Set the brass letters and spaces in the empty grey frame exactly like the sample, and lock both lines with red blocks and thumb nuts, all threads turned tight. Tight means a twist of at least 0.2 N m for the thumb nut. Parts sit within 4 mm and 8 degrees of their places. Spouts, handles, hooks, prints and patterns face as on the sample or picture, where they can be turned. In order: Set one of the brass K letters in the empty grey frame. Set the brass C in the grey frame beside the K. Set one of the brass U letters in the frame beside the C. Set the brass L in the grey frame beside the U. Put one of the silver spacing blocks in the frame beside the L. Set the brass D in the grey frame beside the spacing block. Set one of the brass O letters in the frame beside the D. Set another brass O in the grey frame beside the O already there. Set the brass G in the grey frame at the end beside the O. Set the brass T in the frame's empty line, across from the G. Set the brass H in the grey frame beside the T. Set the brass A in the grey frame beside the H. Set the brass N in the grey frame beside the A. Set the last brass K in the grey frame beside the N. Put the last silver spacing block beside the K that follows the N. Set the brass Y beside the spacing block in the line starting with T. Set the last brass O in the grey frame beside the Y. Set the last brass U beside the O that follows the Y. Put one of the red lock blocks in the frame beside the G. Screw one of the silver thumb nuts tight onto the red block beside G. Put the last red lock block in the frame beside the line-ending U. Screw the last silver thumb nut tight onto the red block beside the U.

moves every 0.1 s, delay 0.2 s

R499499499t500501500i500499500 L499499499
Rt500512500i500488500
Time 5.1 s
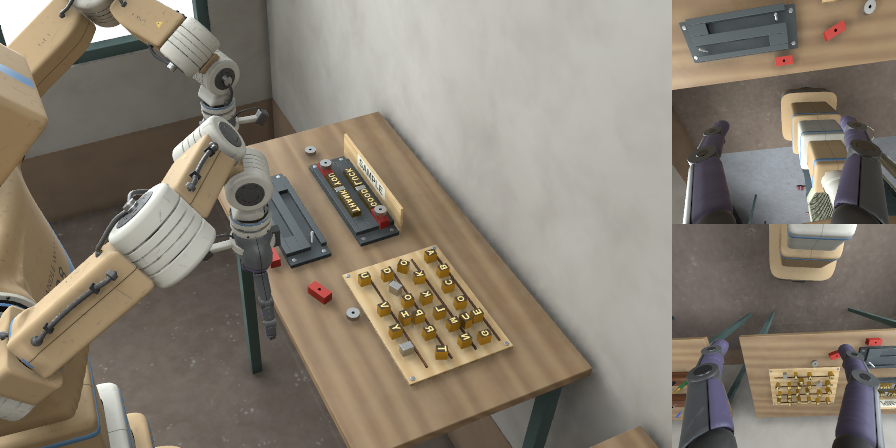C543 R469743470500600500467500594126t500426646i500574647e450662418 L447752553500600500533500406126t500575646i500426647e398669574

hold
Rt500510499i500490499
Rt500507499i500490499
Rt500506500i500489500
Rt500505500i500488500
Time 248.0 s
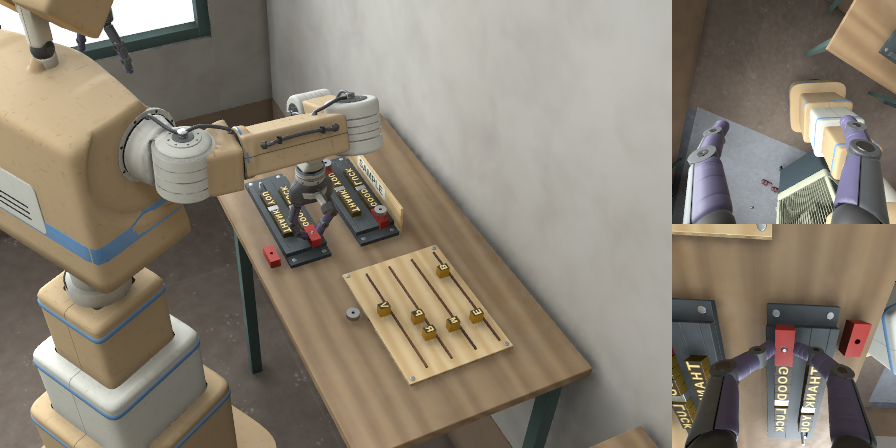C543 R486803570501600500409501458017t500483646i500517646e505704529 L372742644500600500581500442126t500575646i500426647e320658636

R499503499
hold
R500500499
hold
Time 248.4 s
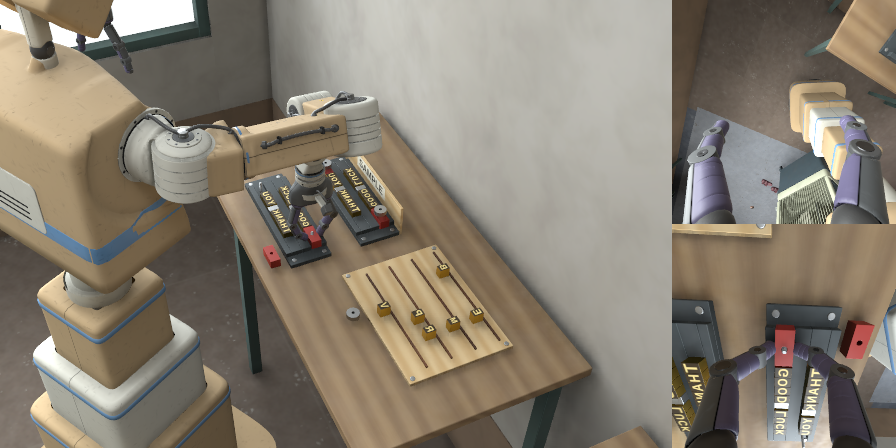C543 R486804570501600500409501458017t500483646i500517646e505705529 L372742644500600500581500442126t500575646i500426647e320658636

Rt500510496i500485495
Rt500511496
hold
Rt500508497i500488496
Rt500503499i500496499
Rt500499500i500501500
Rt500497500i500503500
Rt500495500i500505500
R499500498t500492500i500508500
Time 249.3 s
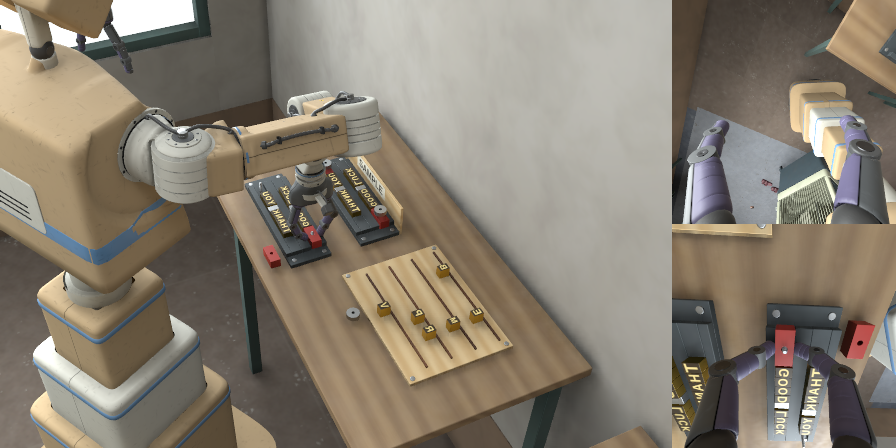C543 R486804570501600500409501458020t500482646i500518646e505705529 L372742644500600500581500442126t500575646i500426647e320658636

Rt500491500i500509500
Rt500495500i500509501
Rt500499500
R499498499i500506502
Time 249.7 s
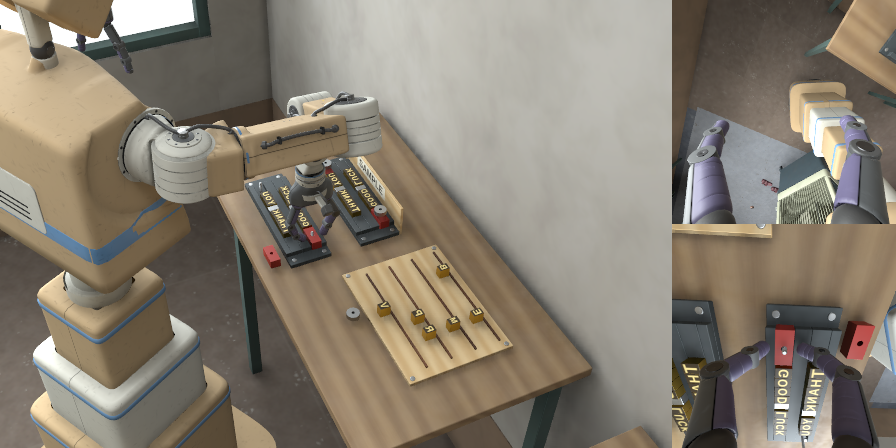C543 R486804570501600500409501458035t500473646i500524645e505705529 L372742644500600500581500442126t500575646i500426647e320658636

R500497498
R501492495500496500500t500501500
R504488490500489500500
R507486481500479500500i500497499
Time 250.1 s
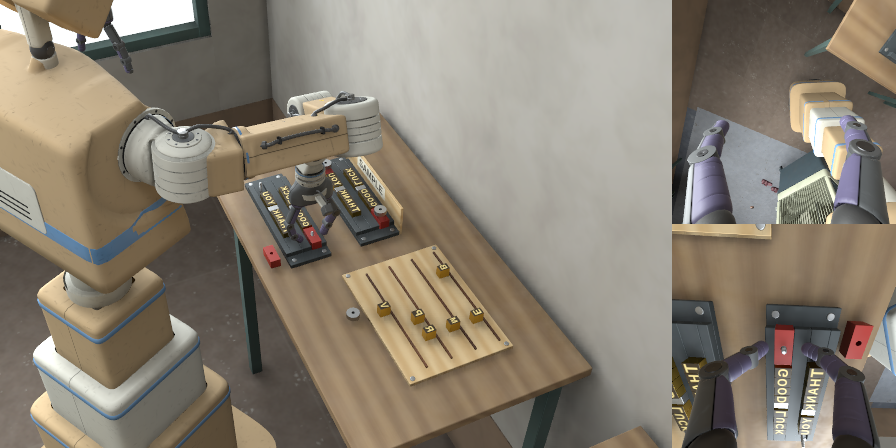C543 R486803569500600500410500456039t500474646i500530647e506704528 L372742644500600500581500442126t500575646i500426647e320658636

R510488472500471500500i500495499e511486478
R513493466500464500500e512487472
R514497463499460501500e511491469
R514498462499458501500e509492468
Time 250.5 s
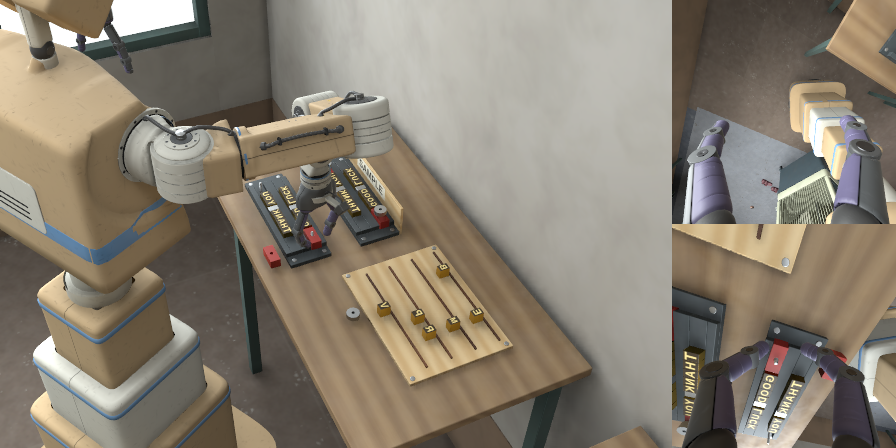C543 R491798559501600501434501425035t500474646i500526646e511699519 L372742643500600500581500442126t500575646i500426647e320658636

R514498462500457500500
R514499463500459500500e506501463
R514500462500458500500e505505460 Le502503500
R514499462500458500500e502504459 Le502501501
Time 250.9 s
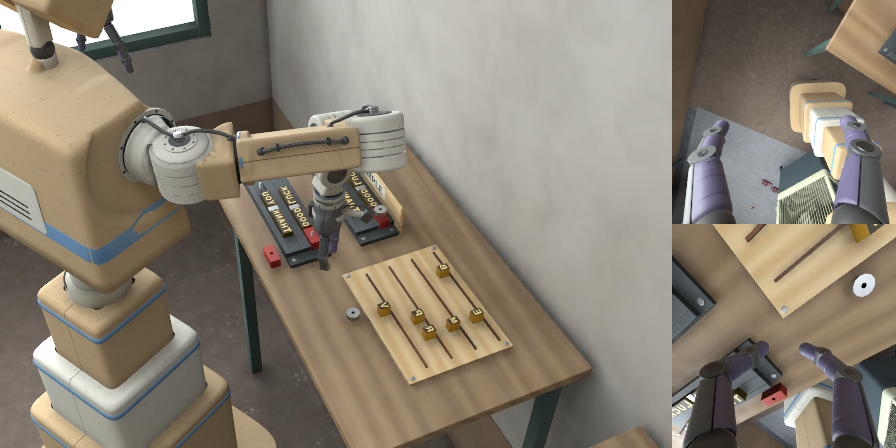C543 R497798543500600500490500401034t500474646i500525646e515697503 L372742643500600500581500442126t500575646i500426647e320658636

R514498464500459500500e499504459
R513501465500460500500
R511504468500463499500
R509507475500471499500
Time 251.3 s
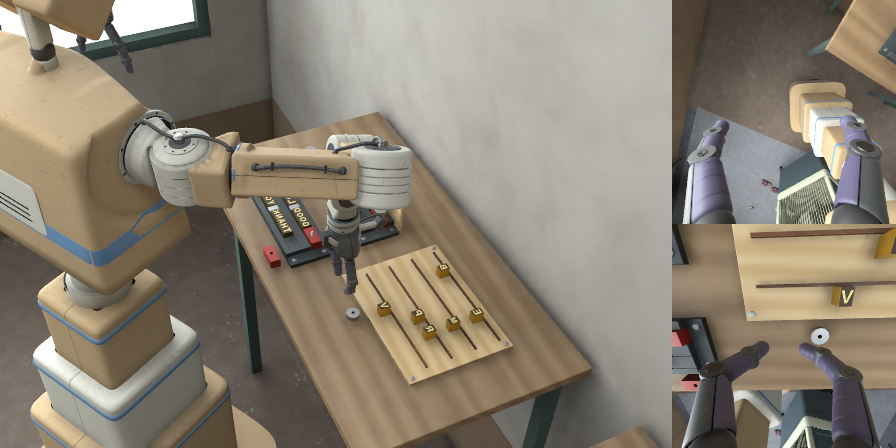C543 R504799528499600500549500413034t500474646i500525646e515699484 L372742643500600500581500442126t500575646i500426647e320659636

R507510480499478500500
R504510488499487500500e498507493
R501507495500494500500
hold
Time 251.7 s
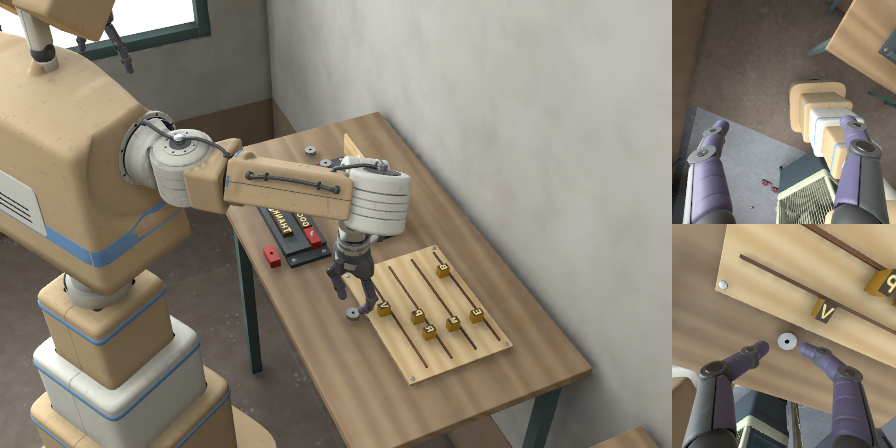C543 R507803519500600500574500433034t500474646i500525646e513701476 L373742643500600500581500442126t500575646i500426647e320659636

hold
hold
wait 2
R498499500
hold
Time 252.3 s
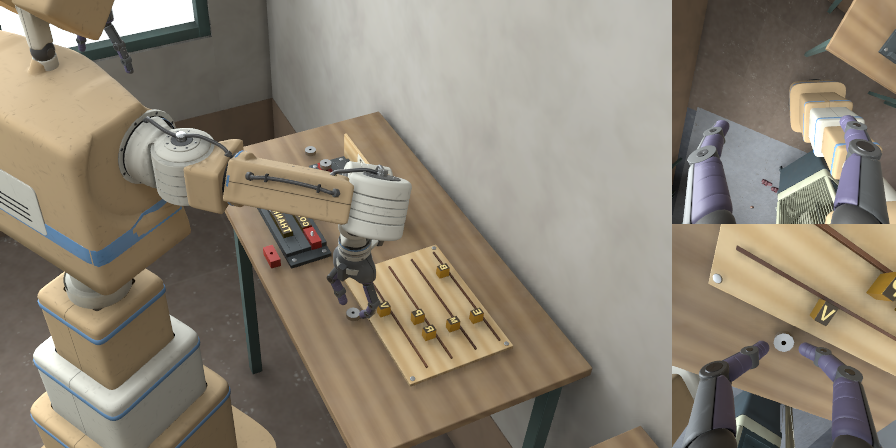C543 R507804519500600500575500434034t500474646i500525646e513702476 L373742643500600500581500442126t500575646i500426647e320659636

hold
R499498500
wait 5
R499505499500500499500
R499511498
R499510499
R499506499
